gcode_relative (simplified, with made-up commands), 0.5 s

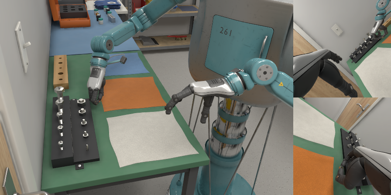R 397 -386 838, 0 0 -100, 90 43 0, 2, tips 18 34 106, 18 58 108, 6 44 64. L 407 10 983, 32 -27 -91, -69 59 -42, 96, tips 15 12 123, 21 -106 124, 4 -106 125. Base. Camera 971 323 1430, -66 -54 -53, -65 76 4

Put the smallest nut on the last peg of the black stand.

T1 G91 G1 X7.9 Y7.3 Z16.9 A0.0 B0.0 C0.0 S0.1
